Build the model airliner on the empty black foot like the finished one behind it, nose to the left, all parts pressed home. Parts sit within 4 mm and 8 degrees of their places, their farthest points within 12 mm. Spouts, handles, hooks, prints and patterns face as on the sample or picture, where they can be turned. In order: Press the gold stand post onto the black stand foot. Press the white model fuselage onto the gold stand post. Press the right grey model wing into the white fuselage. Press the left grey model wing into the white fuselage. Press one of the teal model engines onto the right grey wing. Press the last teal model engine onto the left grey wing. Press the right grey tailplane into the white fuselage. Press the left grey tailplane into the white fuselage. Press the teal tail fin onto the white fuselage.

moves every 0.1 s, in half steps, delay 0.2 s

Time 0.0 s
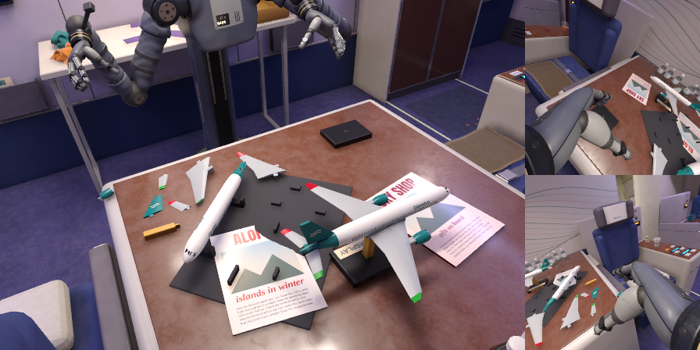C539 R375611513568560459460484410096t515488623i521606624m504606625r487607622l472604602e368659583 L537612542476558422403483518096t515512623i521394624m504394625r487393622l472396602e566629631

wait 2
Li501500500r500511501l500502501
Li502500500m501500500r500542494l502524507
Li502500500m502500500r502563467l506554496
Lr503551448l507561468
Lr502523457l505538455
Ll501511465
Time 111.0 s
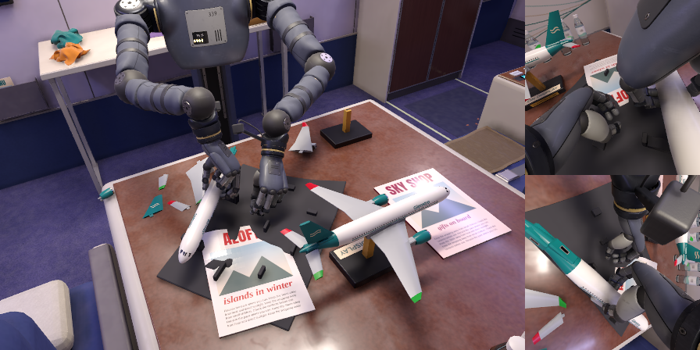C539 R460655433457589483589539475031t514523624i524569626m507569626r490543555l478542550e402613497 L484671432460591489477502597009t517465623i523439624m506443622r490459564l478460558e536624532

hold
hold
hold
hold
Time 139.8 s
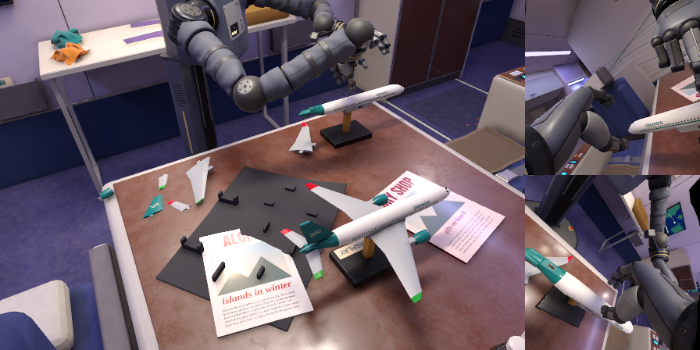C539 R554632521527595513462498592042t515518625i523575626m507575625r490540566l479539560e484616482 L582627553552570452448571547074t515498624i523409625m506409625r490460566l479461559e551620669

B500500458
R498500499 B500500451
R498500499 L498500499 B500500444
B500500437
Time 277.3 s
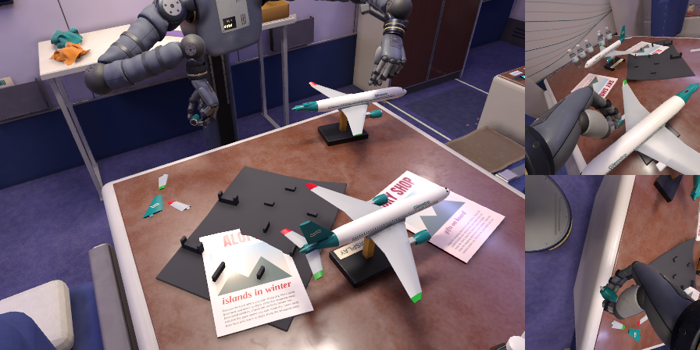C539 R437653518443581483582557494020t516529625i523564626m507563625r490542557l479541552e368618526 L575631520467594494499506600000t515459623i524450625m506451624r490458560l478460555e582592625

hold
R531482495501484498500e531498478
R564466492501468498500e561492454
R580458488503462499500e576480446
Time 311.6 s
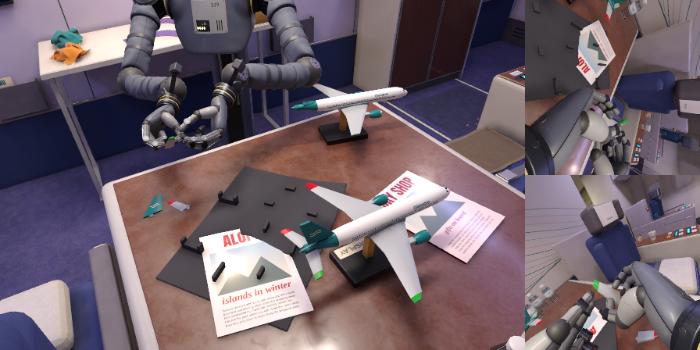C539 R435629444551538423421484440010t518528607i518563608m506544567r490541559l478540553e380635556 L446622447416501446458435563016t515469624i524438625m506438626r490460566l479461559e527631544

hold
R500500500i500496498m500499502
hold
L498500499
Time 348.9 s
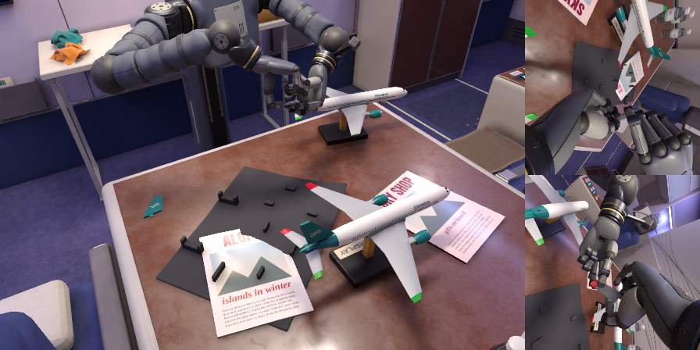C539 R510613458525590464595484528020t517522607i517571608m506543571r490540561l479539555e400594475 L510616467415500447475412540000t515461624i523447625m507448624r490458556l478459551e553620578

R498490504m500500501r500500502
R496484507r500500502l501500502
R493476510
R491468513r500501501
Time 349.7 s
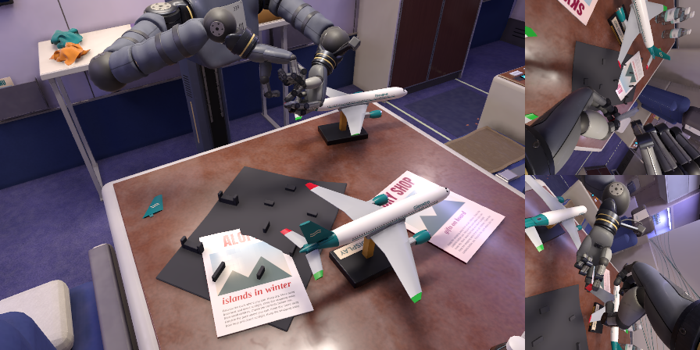C539 R508606461525590464595484528020t517522607i517571607m506543574r490540566l479539559e399592475 L510616467415500447475412540000t515461624i523447625m507448624r490458556l478459551e553620578

hold
hold
hold
Rt500505500i500495500 L500504513504498502500
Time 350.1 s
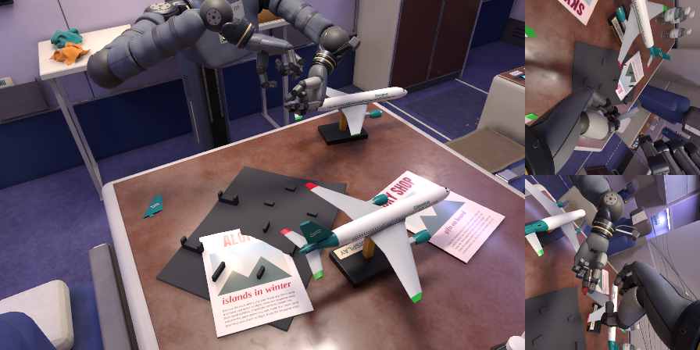C539 R507602463525590464595484528020t517522607i517571607m506543574r490540566l479539560e399590475 L510616467415500447475412540000t515461624i523447625m507448624r490458556l478459551e553620578

L501508530506494505500
Ri500495500 L505516554512488508500
Rt500502500i500495500 L504524573515484510500
Ri501495500 L505528589519482512500
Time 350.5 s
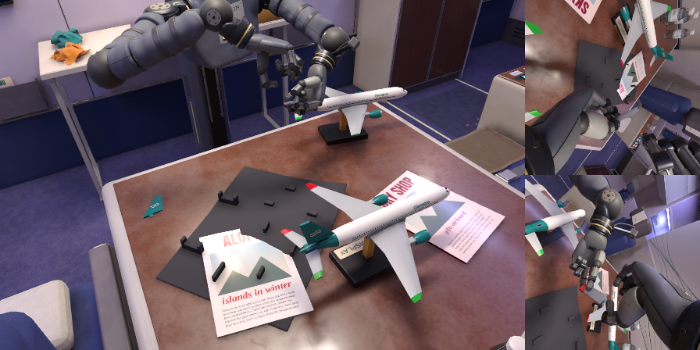C539 R507602463525590464595484528015t517525607i517568608m506543574r490540566l479539560e399590475 L510617469416500445475411538000t515461624i523447625m507448624r490458556l478459551e554621581

R501500503t500502500i500495500 L503532597522482513500
R505508509504502502500t500503500i500495500 L504532600524482514500
R511520519510504503500t500504500i500495500 L504532600524482514500e530518580
R522536533518508504500t500504500i500495500 L504532600522482513500
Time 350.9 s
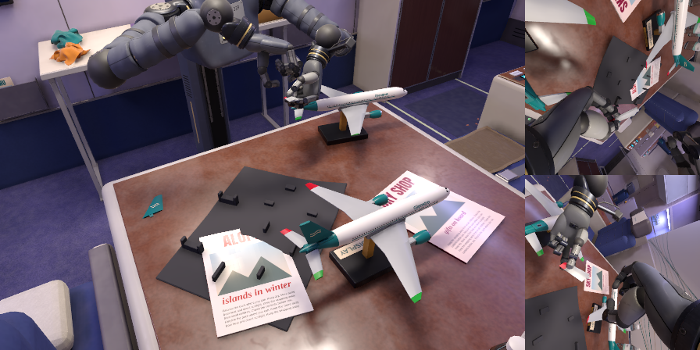C539 R507602463525590464595484528010t517528607i518562608m506543574r490540566l479539560e399590475 L511622487424501435479405522000t515461624i523447625m507448624r490458556l478459551e562628595

R531552546523512507500t500504500i500497500 L503534597521482512500
R537564556529514510500t500504500i500498500 L502540595517486511500
R540570562533514510500t500503500 L499546591513490509500
R541572565534514508500t500503500 L497552588508494506500
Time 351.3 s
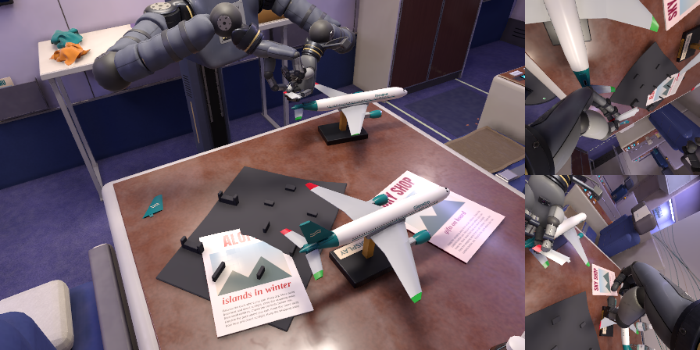C539 R511610470520594474597485521003t517532607i518557608m506543574r490540566l479539560e403592474 L512629508434506425487401504000t515461624i523447625m507448624r490458556l478459551e567632613

R540572564534514508500t500499499e541524498 L495554582
R540574564534514508500t501501498i501497498m500500499r500500499l500500499 L496550567502500501500
R540574564534514508500t500502500i500499500m500500501r500499500l501500500 L497542550
R540574562531514509500t500501499i500498499m500501500r500500499 L500530527
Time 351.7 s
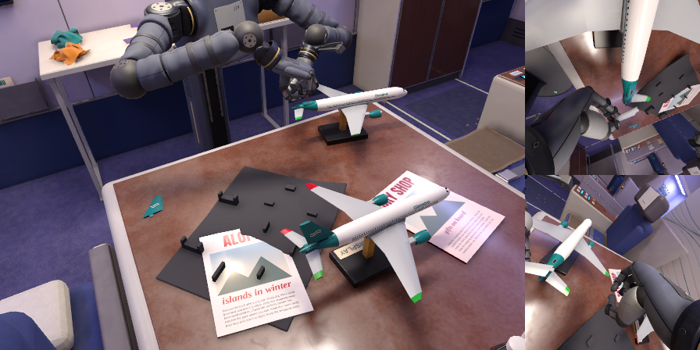C539 R519625484512599496599488507000t517536607i518557608m506543574r490540566l479539560e412598474 L511640527438508422492400497000t515461624i523447625m507448624r490458556l478459551e567636633

R540572560531514509500t500503499i500497499m500500497r500500497l500500498 L501516507
R535568560530514508500t500501500i500501500m500500501r500500501l499500500 L502506496500500500500
R529558554526512506500t500501501r500500501l500500501 L502502492
R518540545519508503500m500500502
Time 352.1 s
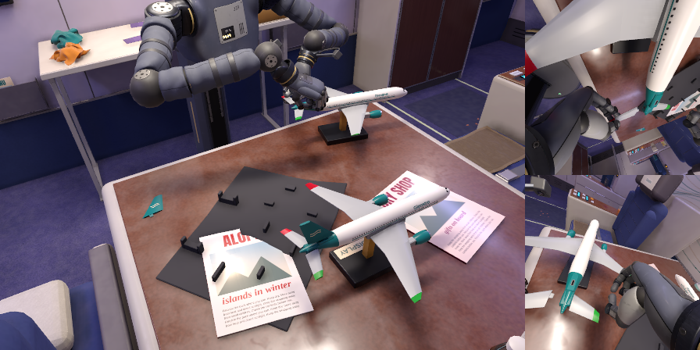C539 R527641499506598520600495495000t517537605i519554607m506544573r490540565l479539559e422606475 L511647533438508422492400496000t515461624i523447625m507448624r490458556l478459551e566637642

R510524534511506501500
R503510521
R498502513502500501500
hold
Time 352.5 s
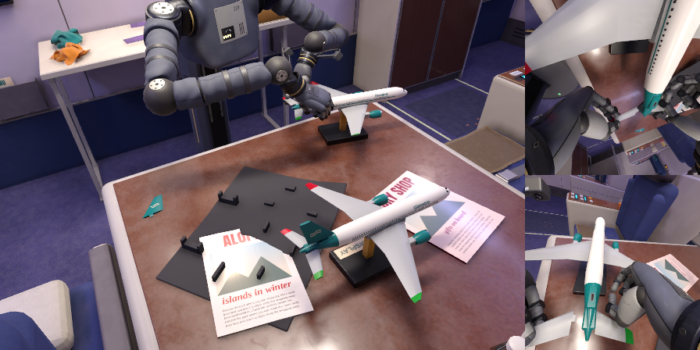C539 R532650509504594533599500487000t517538606i519556608m506543574r490540566l479539560e427612477 L511647532438508422492400496000t515461624i523447625m507448624r490458556l478459551e566637641

hold
R500498500
hold
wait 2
L501498498
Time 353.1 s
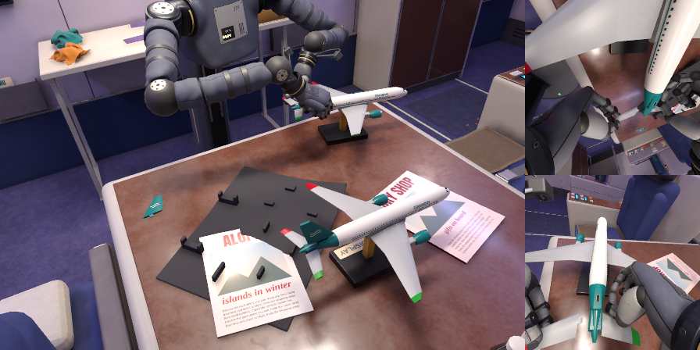C539 R531651511504594534599500487000t517538606i519556608m506543574r490540566l479539560e428613477 L511647532438508422492400496000t515461624i523447625m507448624r490458556l478459551e566637641

L503498495
L502498492
L501500494503500499500
L501500494
L501500494
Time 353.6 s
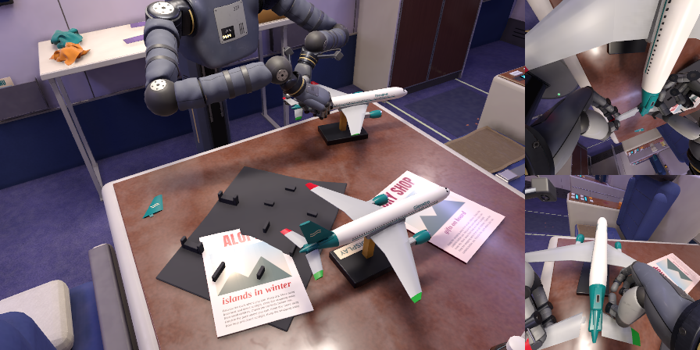C539 R531651511504594534599500487000t517538606i519556608m506543574r490540566l479539560e428613477 L511647531438508422492400496000t515461624i523447625m507448624r490458556l478459551e566637640

R501500503 L501500494
R502502505 L501500494
R503502508 L502500492
R503502508
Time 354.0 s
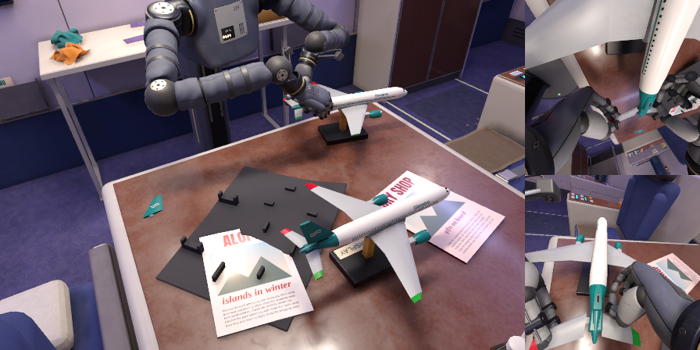C539 R532651511504594534599500487000t517538606i519556608m506543574r490540566l479539560e428613477 L512647530438509422492400495000t515461624i523447625m507448624r490458556l478459551e566638638

R502500505 L502500496
R501500503
hold
Li499509497m499508497r500499500
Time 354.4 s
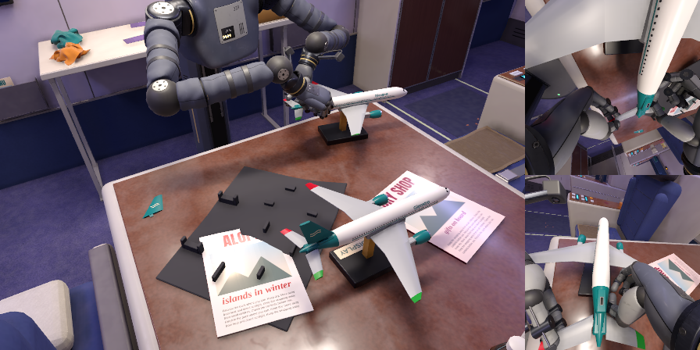C539 R532651513504594534599500487000t517538606i519556608m506543574r490540566l479539560e429613477 L512647529438509422492400495000t515461624i523447625m507448625r490458556l478459551e566638637

Lt502479491i498511496m499509496
R499500502 L501500498t504469484i496516493m498514492e504494500
L503500495t504468483m498515491
R496500504 L505498494t504467483i495517492m497516491
R494500508t501499500 L507498490498502499500
R496500509 L508500488
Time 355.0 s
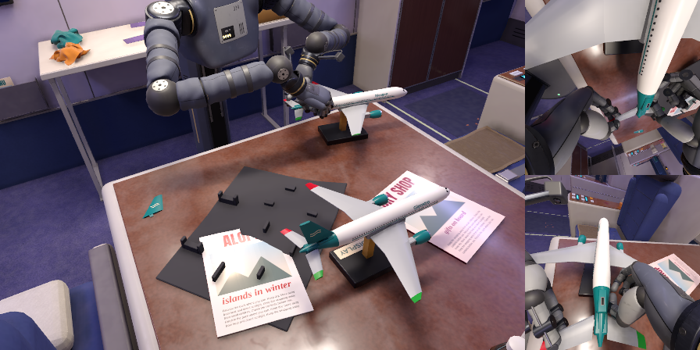C539 R532651513504594534599500487000t517538606i519556608m506543574r490540566l479539560e429613477 L512647529438509422492400495000t515460623i524448626m508448625r490457556l478459551e566637637

R496502509t503497501 L511500487
Rt504496502 L510498489500500500500
L510498489
R497502510t505494503
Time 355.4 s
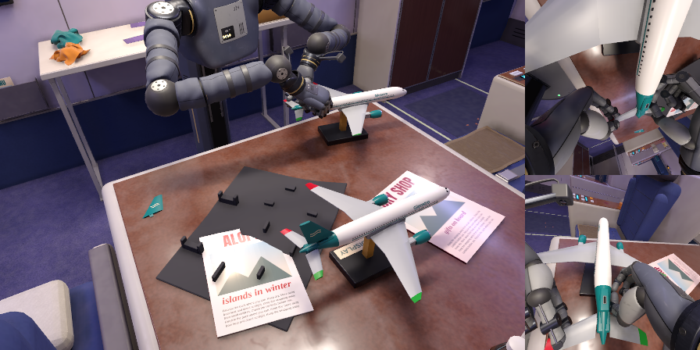C539 R531651513504594534599500487000t515541604i519556608m506543574r490540566l479539560e428613477 L512647528436509423492400495000t514460623i523448626m507448625r490457556l478459551e566637636

hold
Rt506492504
Lt507467482m497516490
Rt507491504
Rt507491504
Rt507490504
R497502510t508490504 L508498493
R498502508t508490504 L506498496
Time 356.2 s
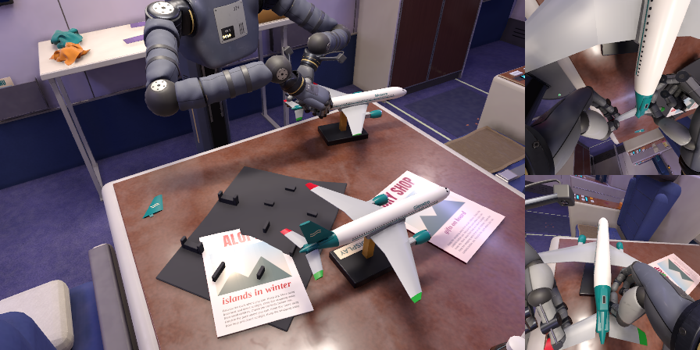C539 R531651512504594534599500487000t516540605i519556608m506543574r490540566l479539560e428613477 L512647527436509424492400495000t514460623i523448626m507448625r490457556l478459551e567637635

R497500505t508490504 L503498499
R499500502t507490504e499492497 L500500500500500500500
R500498500 L498500499
R499498502t504492503 L497500501
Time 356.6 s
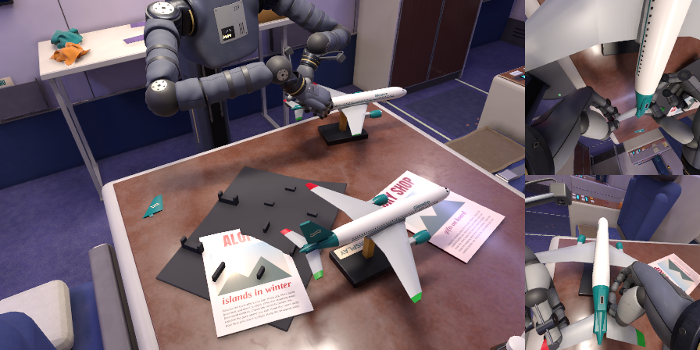C539 R532651512504594534599500488000t519538607i519556608m506543574r490540566l479539560e428613477 L512647528436509424492400495000t514460623i523448626m507448625r490457556l478459551e566637636

hold
hold
Rt502495501
Rt501496501
R498498504t500491500i499506500 Lt504474488i497513494m498512493
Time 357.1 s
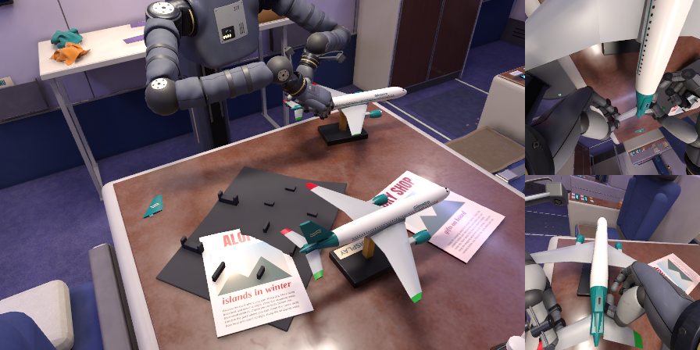C539 R532651511504594534599500488000t521534608i519556608m506543574r490540566l479539560e428612477 L512647528436509424492400495000t515460623i523448626m507448625r490457556l478459551e566637636

R497494501t499481500i498514500 Lt501491497i499504498m499504498
R497488496t499473499i497519500 Lt500501500i500499500m501499500
R494482490t500473498i498515500 L500496500t501502500i500498500m504498500
R484476483t498478497 L504494502t501503500i500497500m502497500
R470466470t497490496 L508496511t501503500i500496500m501496500
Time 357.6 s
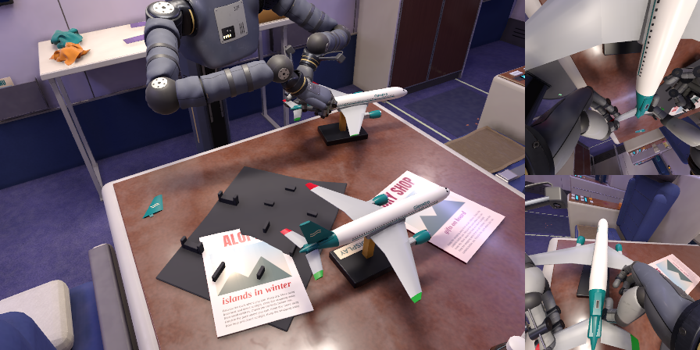C539 R533649511504594534599500487018t520523607i517569608m506543574r490540566l479539560e429611477 L512647528436509424492400495000t514461624i523447626m505447625r490457556l478459551e566637636

R453466459498500499500t497503497 L513496518t501504500i500493500m500494500r500500503l500501504
R433470451t498510498 L516496521t500502501i500495500r500501504l500501503
R417478448498498499500t500510498 L514496521i500497500r500502507l501502506
R409494446496498500500t500506499 L513498515r500501504l501500503
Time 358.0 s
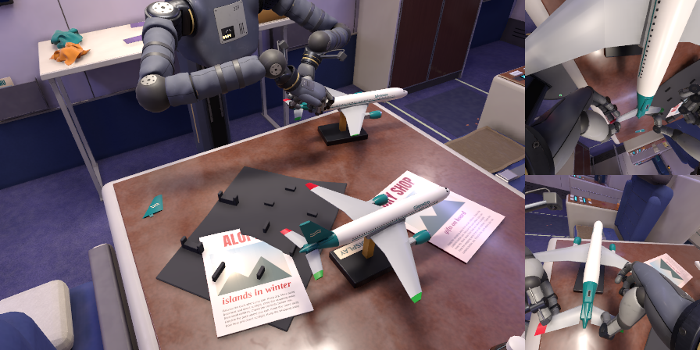C539 R526643505504594534599500487040t516506609i516577608m506543574r490540566l479539560e422608475 L514646530436509424492400495008t515465624i524442626m507442625r490457557l478459552e567636638

R407506449496498500500 L508500511i500501500r499499503l500500503
R407518454493496501500e407484516 L504500504r500500502l500500502
R406526456491494500500e406482523 Lr500500502
R406532456491494500500e415482527
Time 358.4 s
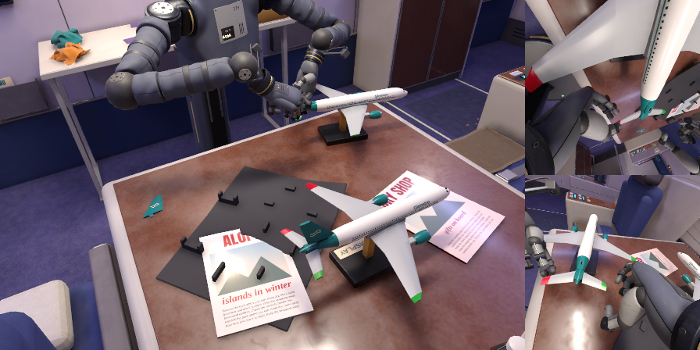C539 R508641493504595531599499488029t516516607i516577608m506543574r490540566l479539560e402605476 L516646534436509424492400495012t515466625i524439626m506440625r490459563l478460557e568634643

R406532456491496500500 Lr500501501l501500501
R406532456491496500500 Lr500501501
R406532456491496500500
R406532456491494500500 Lr500500501
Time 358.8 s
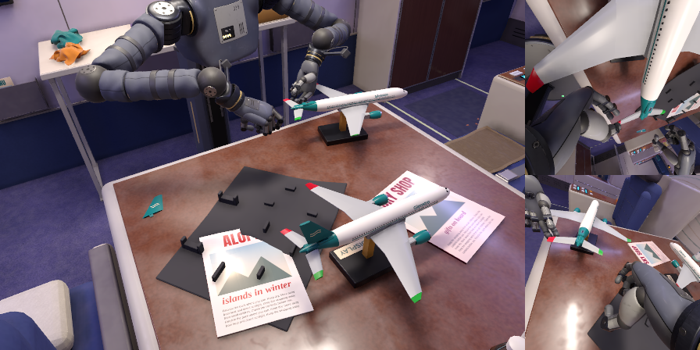C539 R488647483504597524600498492029t516516607i516577608m506543574r490540566l479539560e383601482 L516646534436509424492400495012t515466625i524440626m506440625r490459565l478460559e568634643

R406530456491494500500 Ll500501501
R406530456489496499500
R405532457489496499500
R406532456491494500500
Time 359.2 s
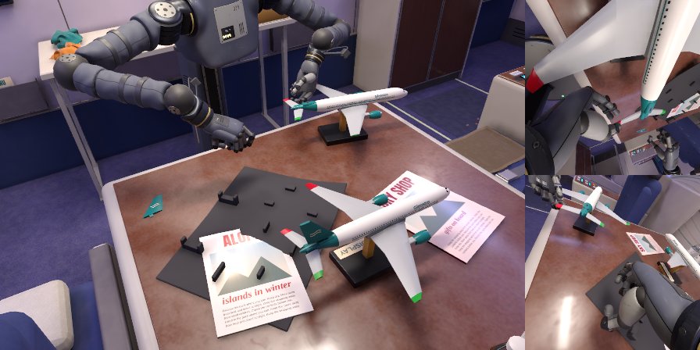C539 R467654473504598518600497496029t516516607i516577608m506543574r490540566l479539560e368596490 L516646534436509424492400495012t515466625i524440626m506440625r490460566l479461559e568634643

R406532456491494500500
R406532456491496500500
R403532456489496499500
R403532456489494499500
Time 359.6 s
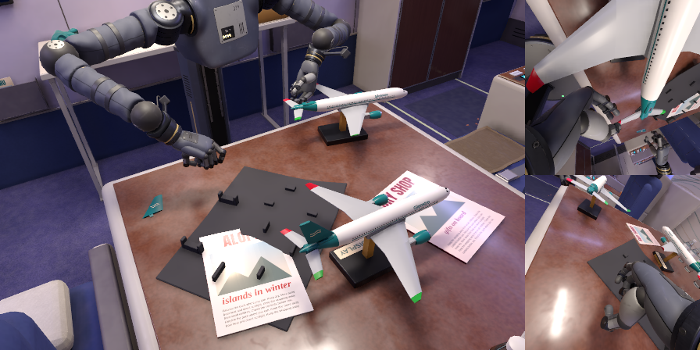C539 R447661463504599511600496499029t516516607i516577608m506543574r490540566l479539560e359589497 L516646534436509424492400495012t515466625i524440626m506440625r490460566l479461560e568634643

R406532456491494500500
R415530460491494500500
R424526464491496500500
R442518473
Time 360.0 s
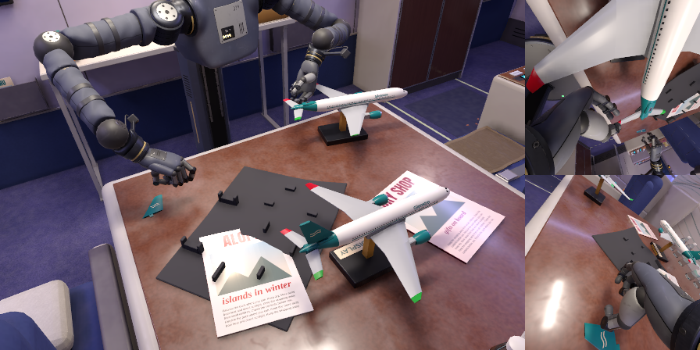C539 R427668453505600505600495503029t516516607i516577608m506543574r490540566l479539560e356585501 L516646534436509424492400495012t515466625i524440626m506440625r490460566l479461560e568634643

R461512483496498500500
R484506492
R496502498
hold
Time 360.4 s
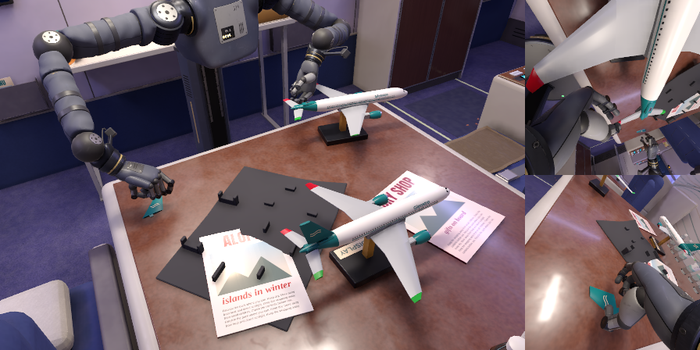C539 R414672447505600500600495505029t516516607i516577608m506543574r490540566l479539560e355585501 L516646534436509424492400495012t515466625i524440626m506440625r490460566l479461560e568634643

hold
R500504500
R500510500
R500518500501500503500
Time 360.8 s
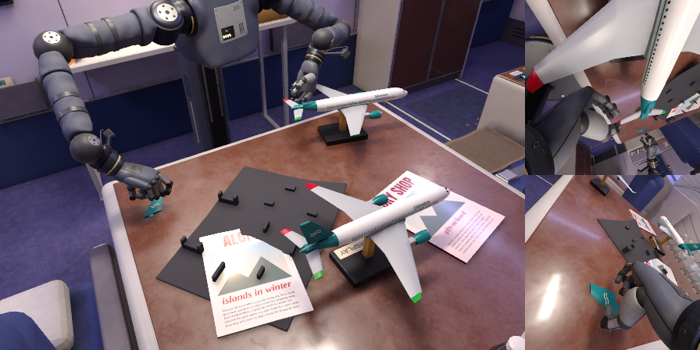C539 R414672447505600500600495505029t516516607i516577608m506543574r490540566l479539560e356585501 L516646534436509424492400495012t515466625i524440626m506440625r490460566l479461560e568634643

R500522500
R500524500
R500524500
R500520500
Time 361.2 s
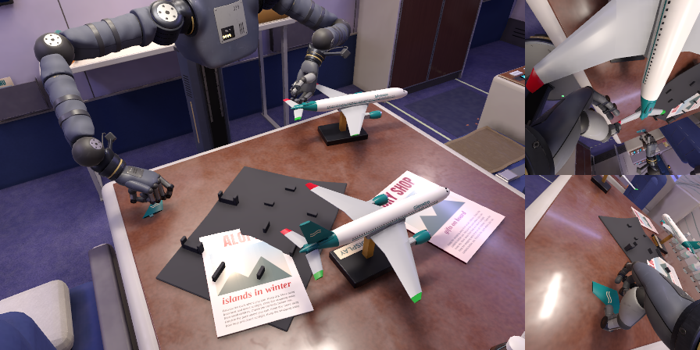C539 R413676447504600500600496505029t516516607i516577608m506543574r490540566l479539560e356586500 L516646534436509424492400495012t515466625i524440626m506440625r490460566l479461560e568634643

R500516500
R500512500
R499512502
L500500500
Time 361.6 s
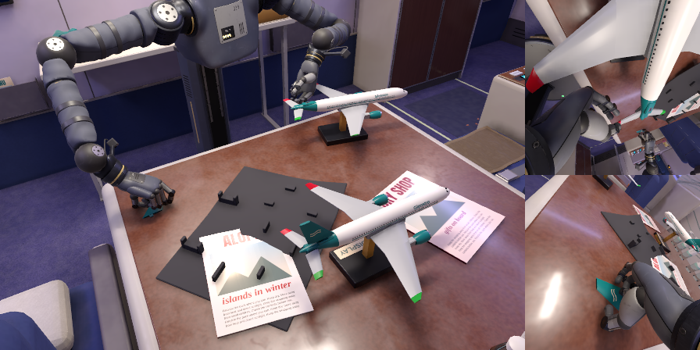C539 R413680446504600500600496505029t516516607i516577608m506543574r490540566l479539560e358588499 L516646534436509424492400495012t515466625i524440626m506440625r490460566l479461560e568634643

hold
R502510501t500499500
hold
Rt501504500i501496500
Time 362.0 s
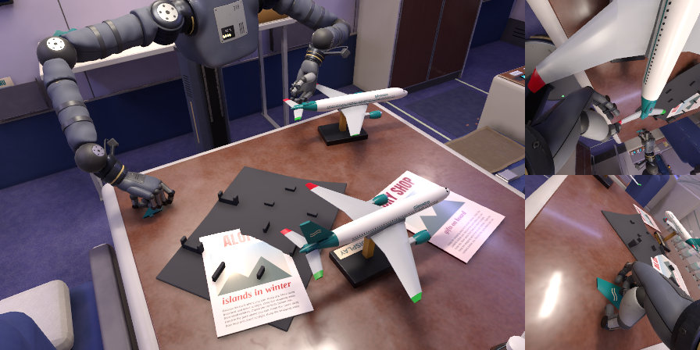C539 R413680446503600499600497505028t516517607i516577608m506543574r490540566l479539560e358588499 L516646534436509424492400495012t515466625i524440626m506440625r490460566l479461560e568634643

Rt501505500i501495500
Ri501495500
Ri500495500
Ri500495500
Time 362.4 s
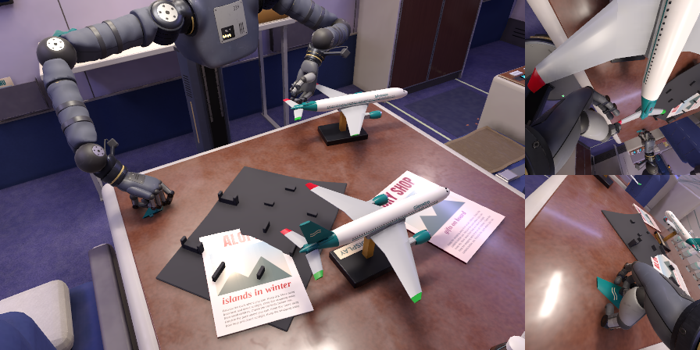C539 R413680446503600499600497505024t516519606i517573608m506543574r490540566l479539560e358588499 L516646534436509424492400495012t515466625i524440626m506440625r490460566l479461560e568634643

Rt500503500i500495500
Rt500498501i501495500
Rt500499501i500499500
Rt500502500i500497499m500500499r500500499l500500499
Rt500504500i500497499m500500497r500500497l500500497
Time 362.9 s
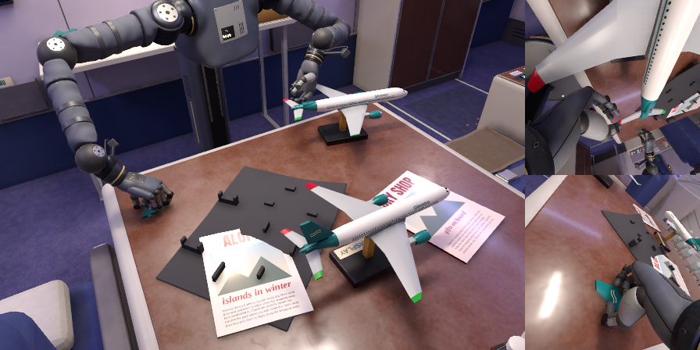C539 R413680446504600499600496505020t516520606i517567608m506543574r490540566l479539560e358588499 L517646534436509424492400495012t515466625i524440626m506440625r490460566l479461560e568634643

Rl501500497
Ri501495499m500500497r500500497
Ri501495498m500500497r500500497l501501498
hold
Rm500500497r500500497l500500498
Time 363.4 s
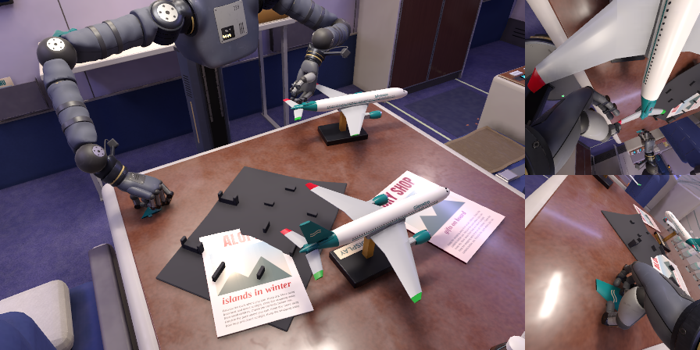C539 R413680446504600499600496505019t517523606i517569608m507543570r490540562l479539556e358588499 L517646534436509424492400495012t515466625i524440626m506440625r490460566l479461560e568634643

Rm500500497l500500498
hold
Rm500501498r500501498l500501498
R501506503
R501504503
R502498501m500500499r499501499l500501499
R502492501
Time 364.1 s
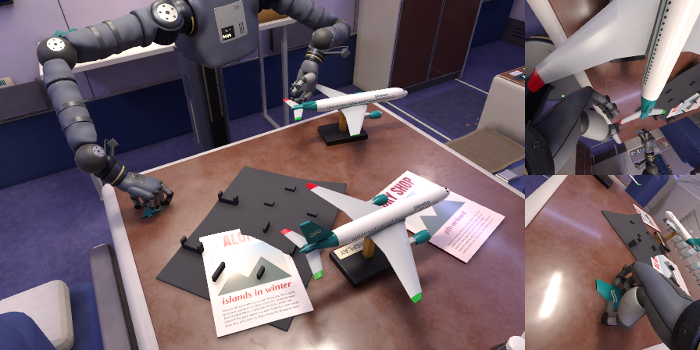C539 R413680446504600500600496505019t516523606i517569608m507544566r491541558l479541553e358588499 L516646534436509424492400495012t515466625i524440626m506440625r490460566l479461560e568634643

R500482500
R499472502
R499468502t500500499i500497499l500500501
R500468500m500500502r500500502l500499501
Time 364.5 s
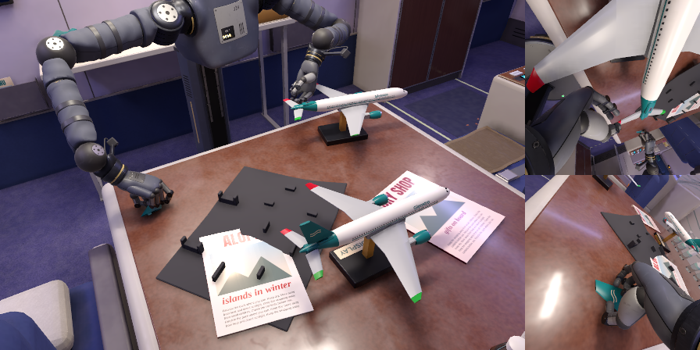C539 R413679446504600500600496505018t517523607i517568608m507544565r490541557l478542552e357588499 L516646534436509424492400495012t515466625i524440626m506440625r490460566l479461560e568634643

R500476500l501499502
R500484500m500500502r500500502
Rm500500502
hold
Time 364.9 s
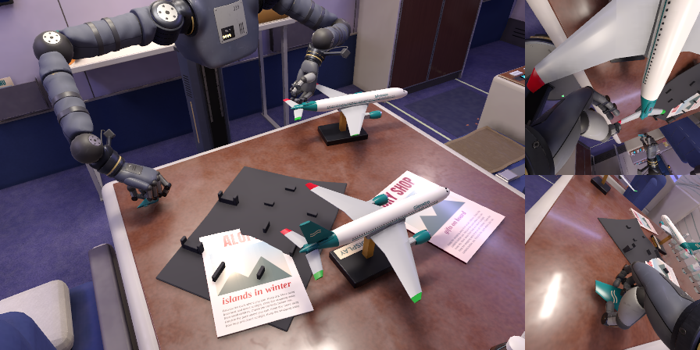C539 R413672447504600500600496505019t517522606i517567608m507544566r490541559l478541553e356585501 L516646534436509424492400495012t515466625i524440626m506440625r490460566l479461560e568634643

R500500500
hold
R503498499 L500498500t500502500i500498500m500498500
R513494502501504498500 L500488500497500496500
R524488505503508495500 L501476498493500492500
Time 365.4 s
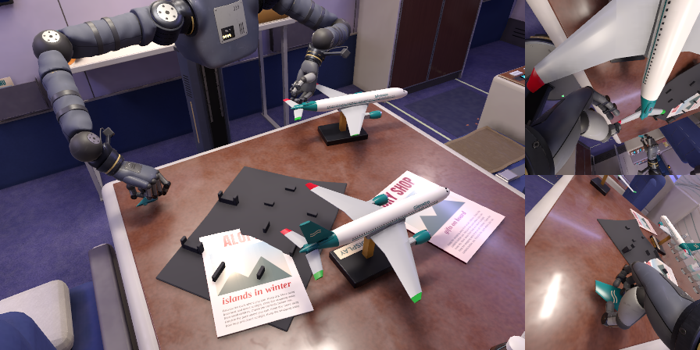C539 R413672447504600500600496505019t517522606i517567607m507544568r490541560l479541554e355585501 L516646534436509424492400495012t515466625i524440626m506439625r490460566l479461560e568634643

R542478510506514487500 L502456496487500485500
R560470514507520481500e492502507 L503440490481502479500
R573466519508524479500 L504436478477502475500
R580462519510526476500 L510442462476502472500
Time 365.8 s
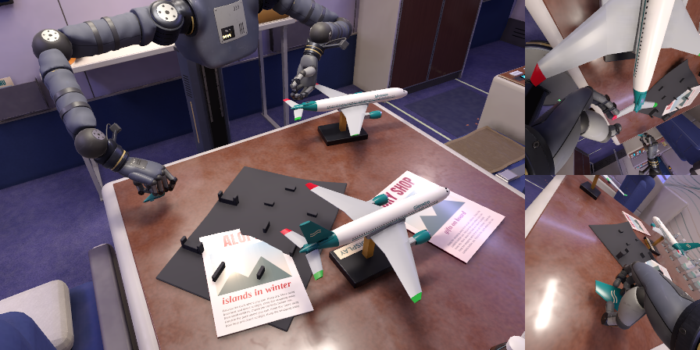C539 R420668448510599503599490497019t517522606i517567607m507544568r490541560l479541554e355584502 L517639533437509423484401502015t514468625i524438626m506438625r490460566l479461560e569632642

R582462519510526476500 L514454444477500471500
R582460519508528475500 L517466430477500471500
R584460519508528475500 L517472421474502471500e499498439
R583462521511528474500 L519472420474502471500
